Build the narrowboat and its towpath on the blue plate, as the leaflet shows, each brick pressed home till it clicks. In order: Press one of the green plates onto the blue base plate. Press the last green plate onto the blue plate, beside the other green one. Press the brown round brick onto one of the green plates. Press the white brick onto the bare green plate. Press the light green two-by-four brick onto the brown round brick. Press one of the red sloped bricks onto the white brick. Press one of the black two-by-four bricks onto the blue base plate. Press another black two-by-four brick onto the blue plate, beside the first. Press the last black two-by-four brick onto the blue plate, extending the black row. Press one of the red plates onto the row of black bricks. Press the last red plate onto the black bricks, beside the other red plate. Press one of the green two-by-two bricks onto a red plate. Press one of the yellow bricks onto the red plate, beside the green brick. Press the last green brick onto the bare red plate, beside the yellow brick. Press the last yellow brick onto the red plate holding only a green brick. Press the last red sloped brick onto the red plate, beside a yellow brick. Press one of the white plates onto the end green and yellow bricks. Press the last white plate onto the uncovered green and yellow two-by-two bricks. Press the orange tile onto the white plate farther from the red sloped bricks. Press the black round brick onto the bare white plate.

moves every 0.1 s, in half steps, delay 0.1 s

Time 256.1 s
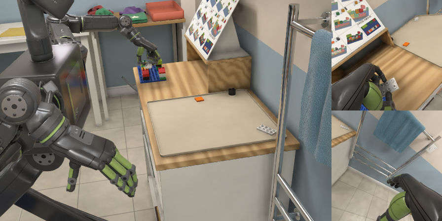C528 R463613385500600500600500500096t515488623i521606624m504606625r487607622l472604602e387615366 L475649641499598483400500508016t517475607i517433608m506455563r490457556l478458551e385592622

L478500604499478501500
L477500605499480501500
L478502604500482500500
L480510600500484500500
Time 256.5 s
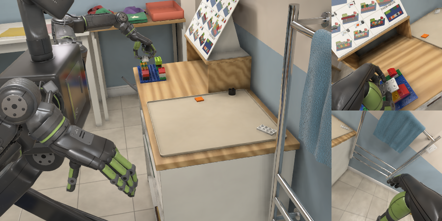C528 R463613385500600500600500500096t515488623i521606624m504606625r487607622l472604602e387615366 L470649663501598480400500492016t517475607i517433608m506455563r490457556l478458551e389595624

L482520587500488500500
L489530559
L496534528501498501500
L500522508
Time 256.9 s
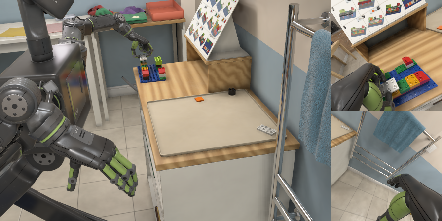C528 R463613385500600500600500500096t515488623i521606624m504606625r487607622l472604602e387615366 L467654679503598479401500486016t517475607i517433608m506455563r490457556l478458551e399599627

hold
hold
hold
hold
hold
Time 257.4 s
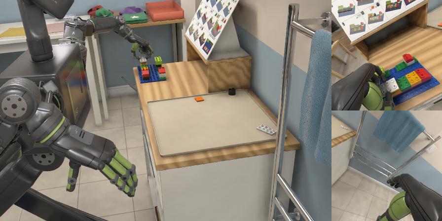C528 R463613385500600500600500500096t515488623i521606624m504606625r487607622l472604602e387615366 L467656680503598480401500485016t517475607i517433608m506455563r490457556l478458551e400600627

hold
L502498496
hold
hold
hold
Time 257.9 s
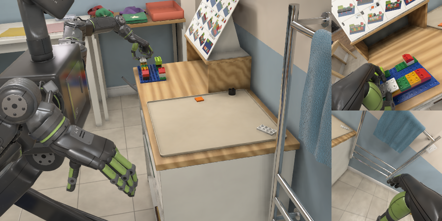C528 R463613385500600500600500500096t515488623i521606624m504606625r487607622l472604602e387615366 L467656680503598480401500485016t517475607i517433608m506455563r490457556l478458551e400600627

L503508500497502506500
L504516499495502510500
L506516500497502508500
L504508502
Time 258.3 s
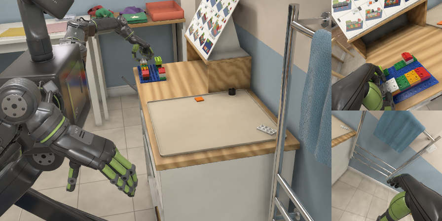C528 R463613385500600500600500500096t515488623i521606624m504606625r487607622l472604602e387615366 L467659680498597478401495486016t517475607i517433608m506455563r490457556l478458551e403601628

L504502502
L504500502
L501500501
L499500501
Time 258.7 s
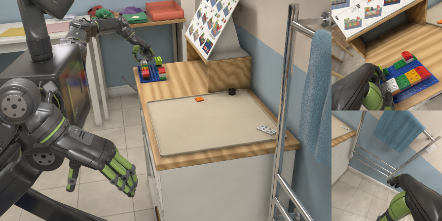C528 R463613385500600500600500500096t515488623i521606624m504606625r487607622l472604602e387615366 L467659680498597477401495487016t517475607i518433608m506455563r490457556l478458551e405601628

L497500497
L497500494
L503502494
L507502496
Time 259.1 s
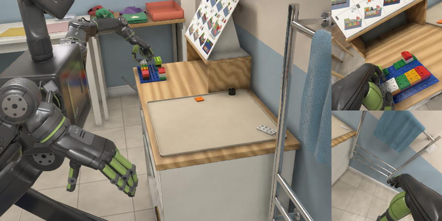C528 R463613385500600500600500500096t515488623i521606624m504606625r487607622l472604602e387615366 L467659680498597478401495487016t517475607i517433608m506455563r490457556l478458551e404601628

L506502497
L503502500
hold
hold
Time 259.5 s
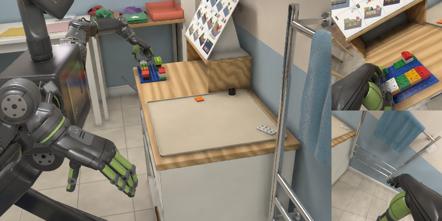C528 R463613385500600500600500500096t515488623i521606624m504606625r487607622l472604602e387615366 L467660680498597478401495487016t517475607i518433608m506455563r490457556l478458551e405601628

L503500500t499497498i500504499
L503498500t500499500i500501500
L503494500t500501500i500499500
L503490500t500504500i500497500
L501482499t500505500i500496500
L502478496t499502500i499496500m500501504r500501502l500501501
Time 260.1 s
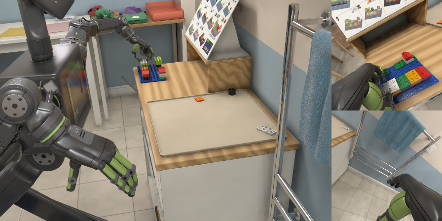C528 R463613385500600499600500500096t515488623i521606624m504606625r487607622l472604602e387615366 L467658680498597478401495487020t517478607i517431608m506455563r490457556l478458551e405601628

L500484497m500500506r500502506l501502505
Lt500499499m500500506r500501504l500501504
L503498500t500499499m500500505r500503504l500501503
Lm500501504r500502504l500500502
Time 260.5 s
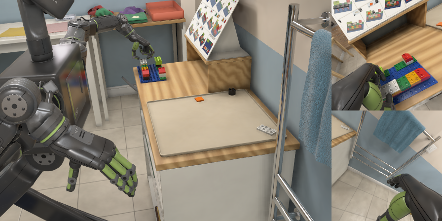C528 R463613385500600500600500500096t515488623i521606624m504606625r487607622l472604602e387615366 L467656680498597478401495487022t517479607i517428608m506455569r490459560l478460555e404600628

Lt501494500i501506500m500501504r500501505l501501505
L501498499506500500500t501488500i502512500r500499504
L501500499513500499500i501512500l501500502
L499500499514500498500t500493500i500506500
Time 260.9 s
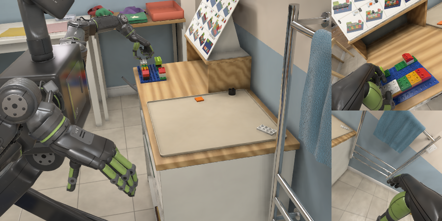C528 R463613385500600500600500500096t515488623i521606624m504606625r487607622l472604602e387615366 L467656680498598480401495487009t518470607i518437608m506456574r490460566l479461560e404600628

L500500497514500498500t500496500i501504500
L500500497516500497500t500496500
L501500499517502498500t500502498i501508497m500500499r500500499l500500499
L500500500516502499500t500502500i500501500m500500501r500500499l500500501
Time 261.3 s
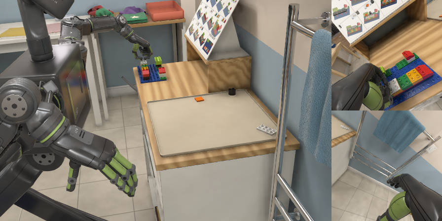C528 R463613385500600500600500500096t515488623i521606624m504606625r487607622l472604602e387615366 L467657680500600492401499486000t518464607i519442608m506456574r490460566l479461559e397599627

L500502500513500499500t500497498i500505498m500500499l500500499
L500506497509500498500t501488494i502509494m500500497r500500497l500500498
L500510497t500499499i500500499m500500501r500500501l501500500
L501514499t500502503i499494503m500500502l500500501
